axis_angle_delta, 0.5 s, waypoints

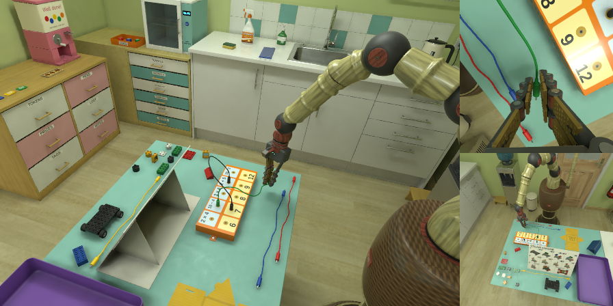R 603 -232 70, 5 11 -99, 91 -42 0, 12. Base. Camera 486 689 887, 25 -76 -60, -93 -36 6

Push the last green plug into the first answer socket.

position: 3.1 11.3 4.1; rotation: 0.79 -0.49 -0.37 34.5; gripper: 0.0
base: 0.0 0.0 0.0
